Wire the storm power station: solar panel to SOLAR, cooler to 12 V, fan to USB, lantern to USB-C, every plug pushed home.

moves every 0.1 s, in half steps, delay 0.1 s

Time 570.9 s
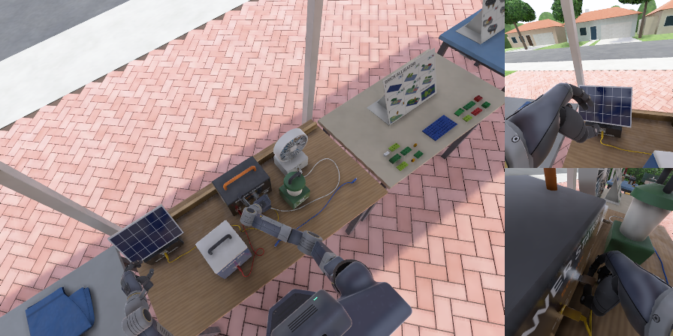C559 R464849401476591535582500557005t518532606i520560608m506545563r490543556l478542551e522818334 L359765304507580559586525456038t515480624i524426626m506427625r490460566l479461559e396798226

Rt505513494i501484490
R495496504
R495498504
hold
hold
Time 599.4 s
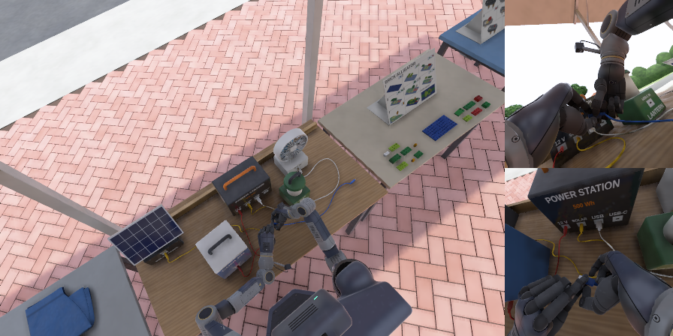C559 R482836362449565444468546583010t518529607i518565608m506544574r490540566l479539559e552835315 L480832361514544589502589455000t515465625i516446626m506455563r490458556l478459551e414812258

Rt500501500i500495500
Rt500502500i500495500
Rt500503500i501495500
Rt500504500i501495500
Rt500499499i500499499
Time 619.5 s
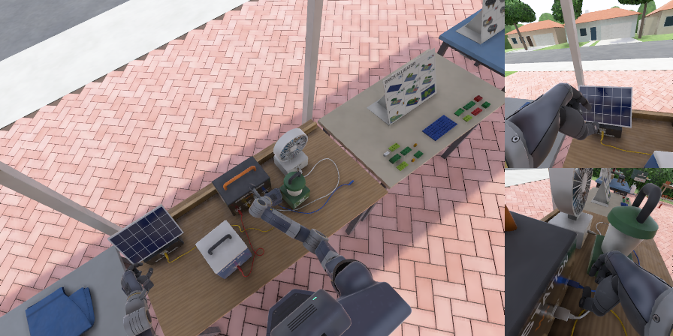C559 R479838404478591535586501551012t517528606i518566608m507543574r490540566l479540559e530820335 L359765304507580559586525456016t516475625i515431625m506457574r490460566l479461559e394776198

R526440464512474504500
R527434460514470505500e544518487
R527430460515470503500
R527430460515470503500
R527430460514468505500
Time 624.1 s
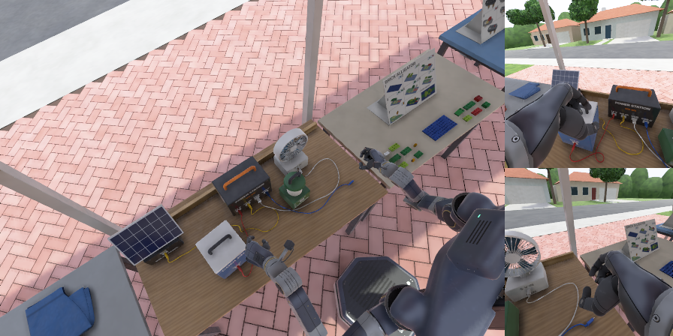C559 R588796424442577528525484596012t517528606i518566608m507543574r490540566l479540559e654827384 L469766326497580559592525471016t516475625i515431625m506457574r490460566l479461559e522776228

hold
hold
hold
hold
Rt500499503i499503504
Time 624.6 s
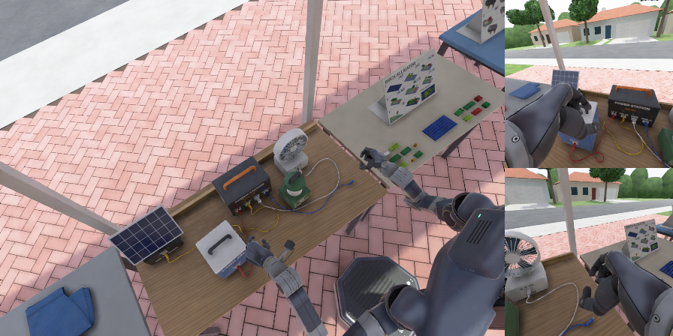C559 R589796425442577528525484596012t517528606i518566608m507543574r490540566l479540559e654827384 L470765327497580559592525470016t516475625i515431625m506457574r490460566l479461559e522776228

Rt501490512i498513513
Rt502475518i497528517
Rt499469514i499530511
Rt497472505i500524502
hold
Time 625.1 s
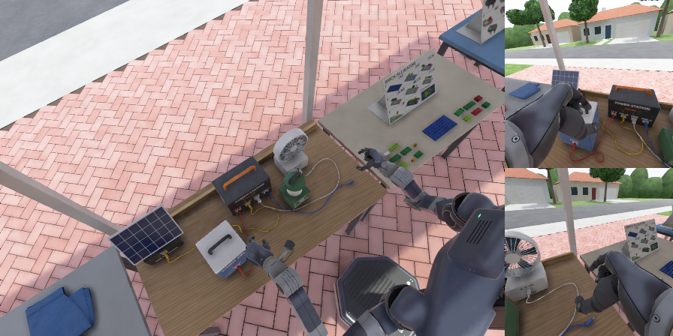C559 R589796424442577528525484596049t518505624i514594625m507543574r490540566l479540559e654827384 L470765327497580559592525471016t516475625i515431625m506457574r490460566l479461559e522776228

Rt498492499i500505499
hold
Rt500505501i500498501
R503504503500496500500t500515501i500490501
R506510509500490497500t500516501i500488501
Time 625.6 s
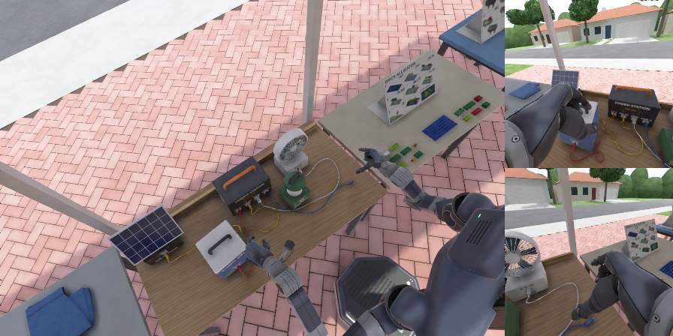C559 R589796425442577528524484596067t515492624i515604624m507543574r490540566l479540559e654827384 L470765327497580559592525471016t516475625i515431625m506457574r490460566l479461559e522776228

R505520517497482494500t500512500i500486500
R505528523497476491500t500511500i500487500
R507536524497472491500t500513500i500487500
R508542526497468491500t500513500i500487500
R510544524497466491500t500511500i500488500
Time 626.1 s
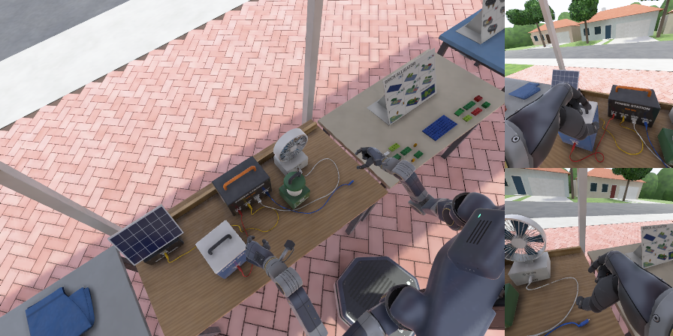C559 R590804429443581513503486599034t515514625i515581625m507543574r490540566l479540559e660830380 L470765327497580559592525470016t516475625i515431625m506457574r490460566l479461559e522776228

R511546520496466493500t500509500i500488500
R511550517494466494500t500499500i500498500
R513554513494466494500t501513497i502486497m500500499r500500499l500500499
R515560507496464496500t500504500i500497500m499500500r500500501l500500501
R516564502494464497500t501513497i501487497m500500499r500500499l500500499e520506483
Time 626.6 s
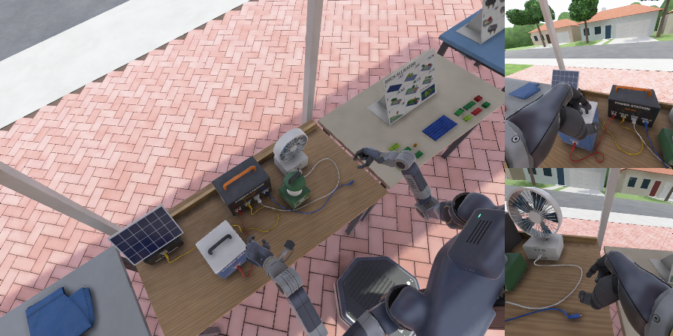C559 R592818433448585492470491595013t515527624i516565624m507543574r490540565l479540559e666833374 L470765327497580559592525470016t516475625i515431625m506457574r490460566l479461559e522776228

R517566497493466496500t500497501i499504501m500500501r500500501l500500501
R518568496493466496500m500500501
R517564495493468498500i499506502
R516556493493472498500t499498501
R511542495496480499500
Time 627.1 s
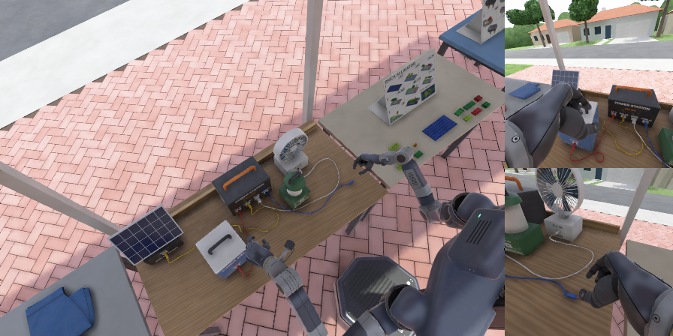C559 R597836432456585470441498581014t515526624i515567625m506543574r490540566l478539560e670834370 L470765327497580559592525470016t516475625i515431625m506457574r490460566l479461559e522776228

R509526497499488499500
R506512497499494499500
hold
R501500499
hold
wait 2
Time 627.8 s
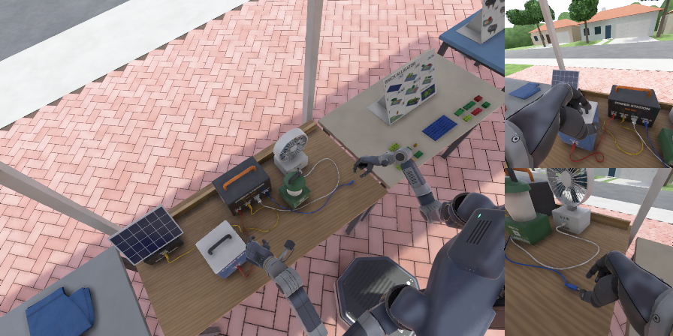C559 R598842431460585465435500576014t515526625i515567625m506543574r490540566l478539560e670834370 L470765327497580559592525470016t516475625i515431625m506457574r490460566l479461559e522776228

R490512490
R479528481
R476536478500502500500
R479538481
R487534487500502500500
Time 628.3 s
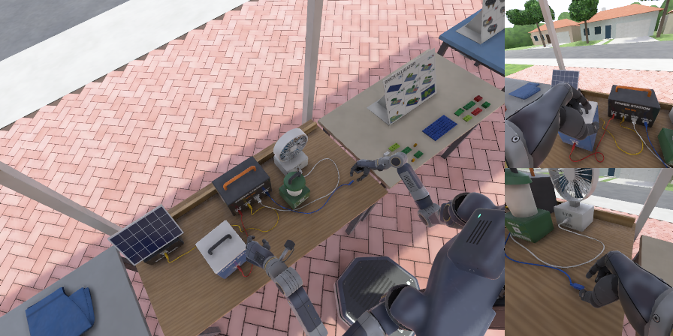C559 R593848427460585465435500576014t515526625i515567625m506543574r490540566l478539560e668836366 L470765327497580559592525471016t516475625i515431625m506457574r490460566l479461559e522776228

R496528493
R499524496
R500522497
R500512500
R501506499
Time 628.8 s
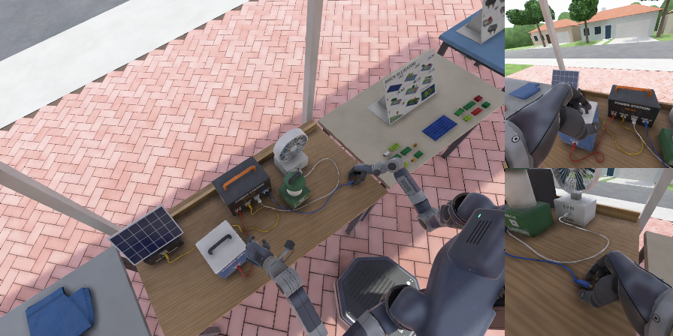C559 R592854426459585466436500577014t516526625i515567625m506543574r490540566l478539560e667838361 L470765327497580559592525470016t516475625i515431625m506457574r490460566l479461559e522776228

hold
Rt499500499
Rt499506500i500496500
Ri500495500
Rt499505500i500495500
Rt498506500i500494500
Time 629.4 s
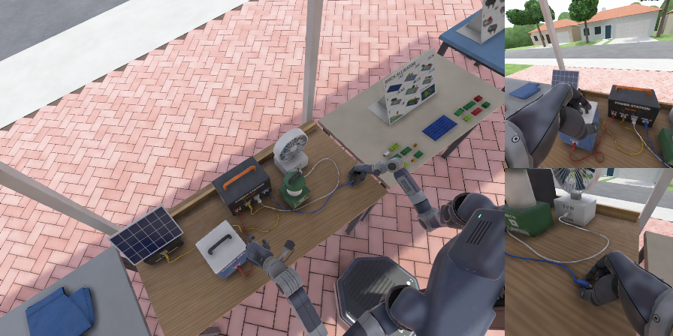C559 R592854426459585466436500577010t517529625i515564626m506543574r490540566l478539560e667838361 L470765327497580559592525471016t516475625i515431625m506457574r490460566l479461559e522776228

Rt498507499i500495500
Ri501494500
Rt498508499i501494500
Ri501494500
Rt498503500i500495500
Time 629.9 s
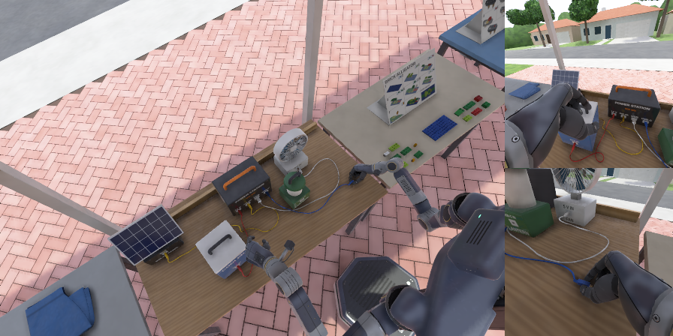C559 R592854426459585466436500577000t517535625i516557626m506543574r490540566l478539560e667838361 L470765327497580559592525471016t516475625i515431625m506457574r490460566l479461559e522776228

R501506499500500500500t499504498i501494498m500500499r500500499l500500499
Rt499507497i501491496m500500497r500500497l500500497
Ri501492496l501500497
Rt499510497i501491497m500500497r500500497
Rm500500497r500500497l501501498
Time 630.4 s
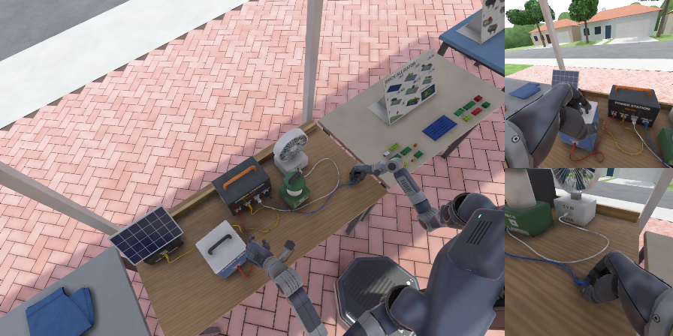C559 R592855426459585466436500577000t517535624i516555625m506543572r490540563l479540557e667838361 L470765326497580559592525471016t516475625i515431625m506457574r490460566l479461559e522776228

hold
R501504499t499513497i502490497m500500497r500500497l500500498
R501498499t500519494i503485494m500500497l500500498
R501490499t500522492i503481492m500500497r500501497l500500498
R503482500i503480491m500500497l500501498
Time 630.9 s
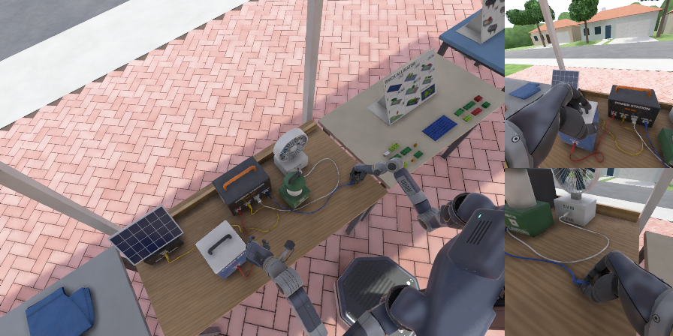C559 R592854426460585466436500577000t516536625i517555626m506544567r490540560l479540554e667838361 L470765327497580559592525471016t516475625i515431625m506457574r490460566l479461559e522776228

R503476500t501514495i500484494m500500497r500501498l500501498
R503466500t504508498i496489496r500501498l500501498
R501456499t507508498m500501498e508490523
R501458499r500501499e510490524
R503470500t503510497i501489496r499501499
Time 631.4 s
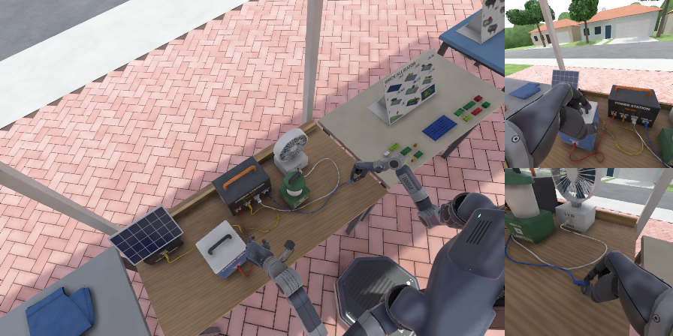C559 R592846426459585466436500577000t516536625i516555626m506544563r490542557l478542551e668836364 L470765327497580559592525471016t516475625i515431625m506457574r490460566l479461559e522776228

R503484500
R501492499
R501498499
hold
hold
Lt499504500i499495501
